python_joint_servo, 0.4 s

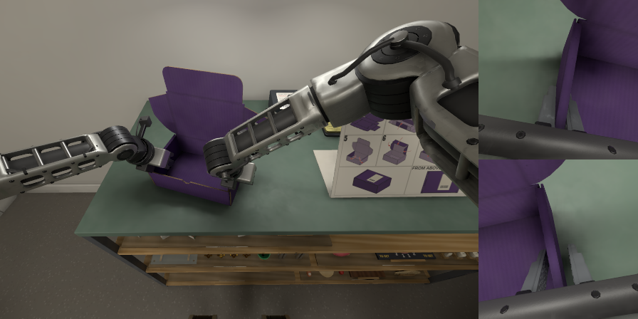R joints 94 -3 -128 89 -112 64 -61, 458 2 33, 42 -16 -89, -28 -96 4, 30. L joints 57 53 -80 97 50 -50 37, 524 230 27, 49 -15 -86, -30 -96 0, 9. Torso joints 431. Base. Head 0 49. Camera 116 0 501, 66 0 -75, 0 -100 0
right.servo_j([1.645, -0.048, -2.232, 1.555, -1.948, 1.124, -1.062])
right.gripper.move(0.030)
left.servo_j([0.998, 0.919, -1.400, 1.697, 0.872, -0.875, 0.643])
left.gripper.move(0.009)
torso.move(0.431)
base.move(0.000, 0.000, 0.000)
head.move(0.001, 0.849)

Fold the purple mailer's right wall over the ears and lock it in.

right.servo_j([1.631, -0.039, -2.244, 1.589, -2.031, 1.197, -0.998])
right.gripper.move(0.028)
left.servo_j([0.969, 0.920, -1.411, 1.666, 0.848, -0.822, 0.633])
left.gripper.move(0.000)
torso.move(0.434)
head.move(0.003, 0.848)
